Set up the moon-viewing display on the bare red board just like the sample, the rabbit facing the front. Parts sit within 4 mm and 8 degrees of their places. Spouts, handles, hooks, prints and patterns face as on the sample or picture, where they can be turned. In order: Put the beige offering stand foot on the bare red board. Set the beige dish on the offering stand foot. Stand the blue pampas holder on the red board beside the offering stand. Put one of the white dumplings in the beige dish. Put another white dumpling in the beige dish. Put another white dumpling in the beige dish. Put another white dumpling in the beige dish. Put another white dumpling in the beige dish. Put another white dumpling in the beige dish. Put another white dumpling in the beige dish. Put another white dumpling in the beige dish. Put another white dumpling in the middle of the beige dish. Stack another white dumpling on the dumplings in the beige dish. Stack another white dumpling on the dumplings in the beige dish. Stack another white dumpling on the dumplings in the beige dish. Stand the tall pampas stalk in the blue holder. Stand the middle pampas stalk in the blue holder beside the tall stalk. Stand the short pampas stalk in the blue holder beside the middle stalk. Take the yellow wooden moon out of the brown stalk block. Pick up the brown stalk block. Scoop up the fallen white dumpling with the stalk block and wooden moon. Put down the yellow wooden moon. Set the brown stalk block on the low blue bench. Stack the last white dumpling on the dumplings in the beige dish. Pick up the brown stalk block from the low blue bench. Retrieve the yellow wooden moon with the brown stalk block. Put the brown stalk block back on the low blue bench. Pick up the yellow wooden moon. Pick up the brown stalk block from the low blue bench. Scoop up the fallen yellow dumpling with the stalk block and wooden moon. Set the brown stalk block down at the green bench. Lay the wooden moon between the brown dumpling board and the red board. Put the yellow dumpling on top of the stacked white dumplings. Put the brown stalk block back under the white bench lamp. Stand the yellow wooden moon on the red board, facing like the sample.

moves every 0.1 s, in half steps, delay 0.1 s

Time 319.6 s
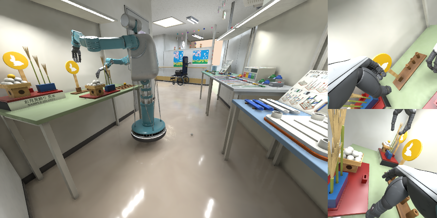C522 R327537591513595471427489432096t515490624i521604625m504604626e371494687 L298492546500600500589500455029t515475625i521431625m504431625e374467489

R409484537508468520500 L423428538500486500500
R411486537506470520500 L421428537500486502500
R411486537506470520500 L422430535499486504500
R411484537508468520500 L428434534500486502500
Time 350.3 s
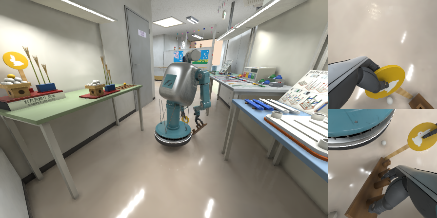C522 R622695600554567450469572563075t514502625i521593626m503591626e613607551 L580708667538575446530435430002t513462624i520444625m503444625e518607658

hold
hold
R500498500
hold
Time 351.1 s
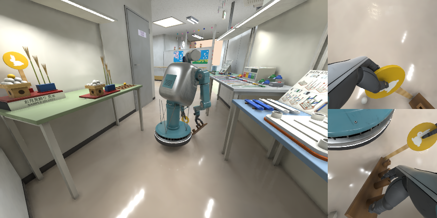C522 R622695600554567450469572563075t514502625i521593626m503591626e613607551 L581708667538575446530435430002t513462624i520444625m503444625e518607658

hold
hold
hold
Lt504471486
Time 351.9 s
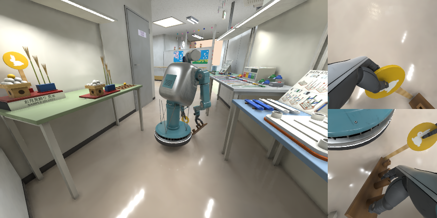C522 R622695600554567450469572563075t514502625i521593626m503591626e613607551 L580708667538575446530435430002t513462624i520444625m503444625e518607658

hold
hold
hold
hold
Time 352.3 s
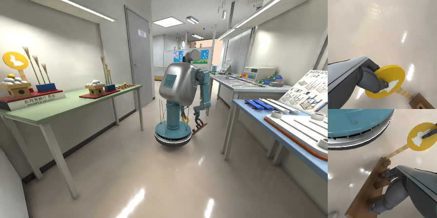C522 R622695600554567450469572563075t514502625i521593626m503591626e613607551 L580708667538575446530435430002t513462624i520444625m503444625e518607658

hold
Rt502528499
hold
hold
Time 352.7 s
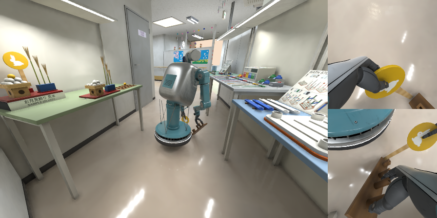C522 R622695600554567450469572563075t515502625i521593626m503591626e613607551 L580708667538575446530435430002t513462624i520444625m503444625e518607658

hold
hold
hold
hold
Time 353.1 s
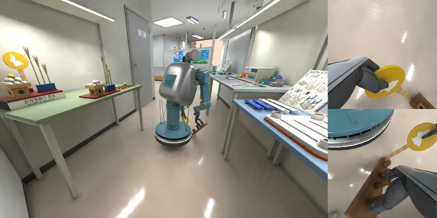C522 R622695600554567450469572563075t516502625i521593626m503591626e613607551 L580708667538575446530435430002t513462624i520444625m503444625e518607658

hold
hold
hold
hold
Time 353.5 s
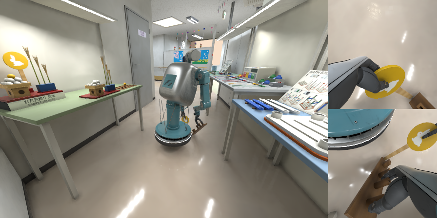C522 R622695600554567450469572563075t516502625i521593626m503591626e613607551 L580708667538575446530435430002t513462624i520444625m503444625e518607658

hold
hold
Rt500528499
hold
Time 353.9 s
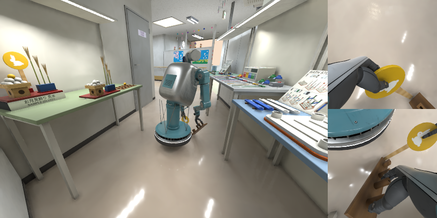C522 R622695600554567450469572563075t516502625i521593626m503591626e613607551 L580708667538575446530435430002t513462624i520444625m503444625e518607658

hold
hold
Lt505471486
hold
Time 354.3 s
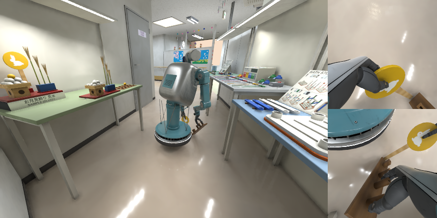C522 R622695600554567450469572563075t515502625i521593626m503591626e613607551 L580708667538575446530435430002t513462624i520444625m503444625e518607658

R498496498 L500496502
R498494491502498500500t499528499 L501494504500498500500
R496492481 L504488511500496500500
R494488470500496500500 L505480517498494500500
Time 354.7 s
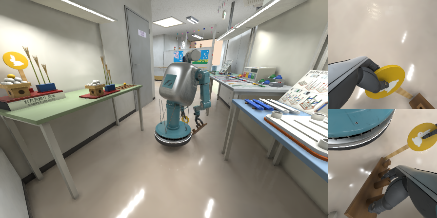C522 R622694599554568450469571563075t515502625i521593626m503591626e613607549 L581707667538575446531435430002t514462624i520444625m503444625e517607658

R491482462500494500500 L505474524498494502500
R491478455500494500500 L507470526498492502500
R491478453500494500500 L509470528498492502500
R491478451500494498500 L507470528497492504500
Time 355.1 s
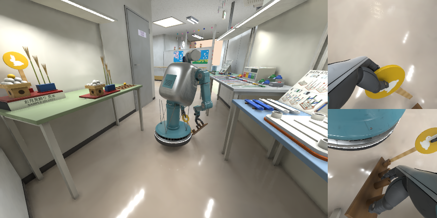C522 R620691592556568452467571562075t514502625i521593626m503591626e614606540 L582702672540575447534434433002t514462624i520444625m503444625e516606660

R491480455500494500500 L507470528498492502500
R491482462500494500500 L507474524498492502500
R495486473 L505482517500494502500
R496492481500498500500 L504488511
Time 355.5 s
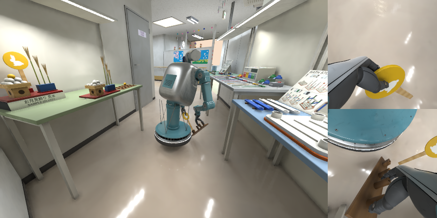C522 R619687582558567455464571560075t514502625i521593626m503591626e615603530 L583696677542575449539434436002t514462624i520444625m503444625e515606662

R498496489 L501494506500498500500
hold
R500498500 L500498500
hold
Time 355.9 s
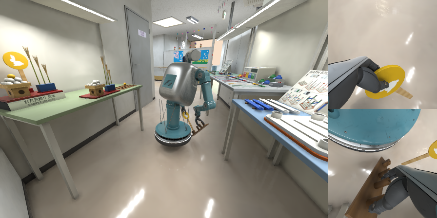C522 R618686580559567455464572560075t514502625i521593626m503591626e616602528 L584695679543575450541434437002t514462624i520444625m503444625e515606662

hold
B500500502
B500500506
B501499511
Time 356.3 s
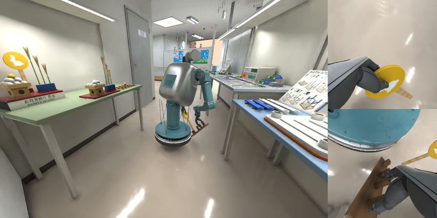C522 R618686580559567455464572560075t514502625i521593626m503591626e616602528 L584694679543575450541434437002t514462624i520444625m503444625e514606662

B501498516
B501498521
B502498526
B502497531
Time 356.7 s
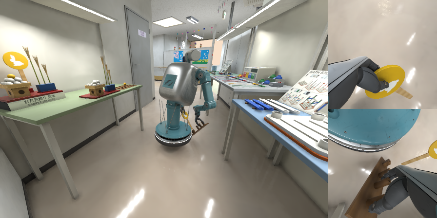C522 R618686584561567458461572558075t514502625i521593626m503591626e618602532 L579694681545575452544434439002t514462624i520444625m503444625e511606661

B502496536
B502496541
B503496545
B503496549
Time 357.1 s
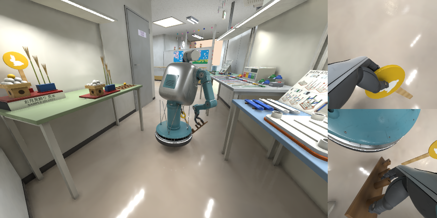C522 R619686593565567465455572553075t514502625i521593626m503591626e624602541 L569694686550575457550434444002t514462624i520444625m503444625e504606658

B503495553
B504495557
B504495561
B504494565
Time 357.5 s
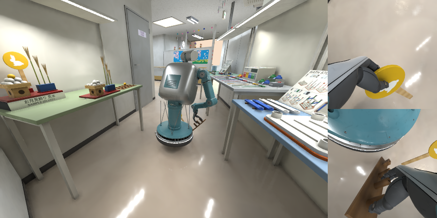C522 R617686606570567476447572545075t514502625i521593626m503591626e631602557 L554694690556575465559434453002t514462624i520444625m503444625e493606653

B504494568
B505494571
B505494574
B505493576
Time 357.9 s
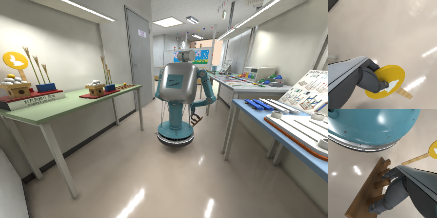C522 R612686623574567491439572533075t514502625i521593626m503591626e636602577 L533694692562575478567434466002t514462624i520444625m503444625e481606643

B505493578
B505493580
B505493582
B505493583
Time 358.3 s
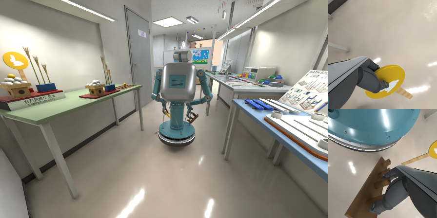C522 R602686641574567509433572518075t514502625i521593626m503591626e636602602 L509694689566575493573434483002t514462624i520444625m503444625e470606629

B505492584
B505492585
B506493585
B506493585
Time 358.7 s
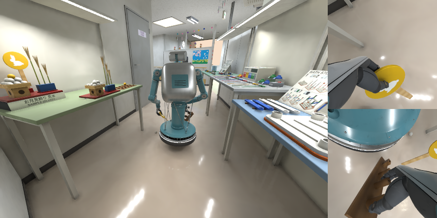C522 R587686657569567527430572500075t514502625i521593626m503591626e630602628 L484694679565575510575434502002t514462624i520444625m503444625e463606611

Rt501528499 B505492585
B505492584
B505493583
B506493582
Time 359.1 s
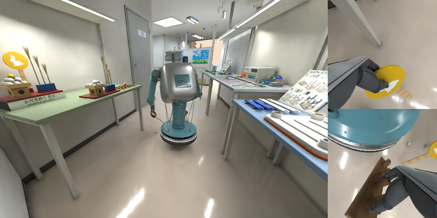C522 R568686668560567544433572482075t514502625i521593626m503591626e617602652 L463694663560575527572434522002t514462624i520444625m503444625e460606592

B505493581
B505493579
B505493576
B505493574
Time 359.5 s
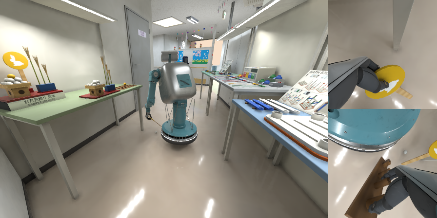C522 R548686674547567557439572466075t514502625i521593626m503591626e599602670 L447694643552575541564434539002t514462624i520444625m503444625e462606573

B505494572
B504494569
Lm502511494 B504494565
B504494562
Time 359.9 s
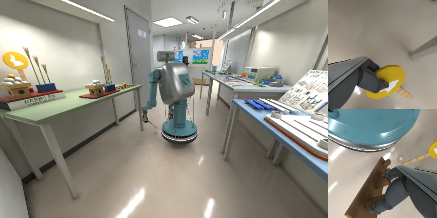C522 R529686675533567566448572453075t514502625i521593626m503591626e580602683 L438694623541575552554434552002t514462624i520444625m503444625e468606558

B504495558
B503496555
B503496551
B503496546
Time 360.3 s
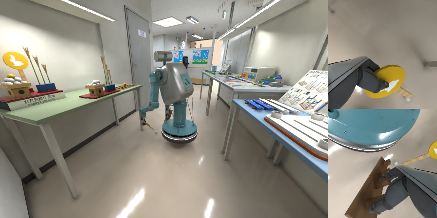C522 R514686673520567571458572444075t514502625i521593626m503591626e563602689 L434694605531575558544434561003t514462624i520444625m505444625e475606546

B503496541
B502496537
B502497532
B501498527
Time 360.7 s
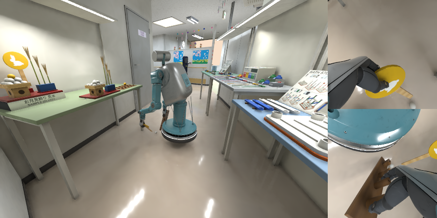C522 R503686670511567573465572439075t514502625i521593626m503591626e550602692 L433694591523575562536434566003t514462624i520444625m505444625e481606539

B501498523
B501498518
B501499512
B501499507
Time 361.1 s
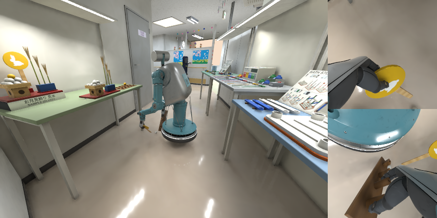C522 R498686667505567574470572437075t514502625i521593626m503591626e542602693 L433694584519575563531434569003t514462624i520444625m505444625e485606535

hold
hold
hold
R496510497
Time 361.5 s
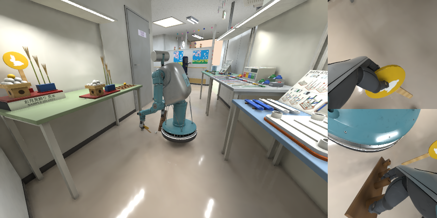C522 R497686667505567574471572437075t514502625i521593626m503591626e541602694 L433694583518575563530434569003t514462624i520444625m505444625e486606535

R493520496
R489528494 Lt505471486i499518492
R487534493
R487536493500500502500
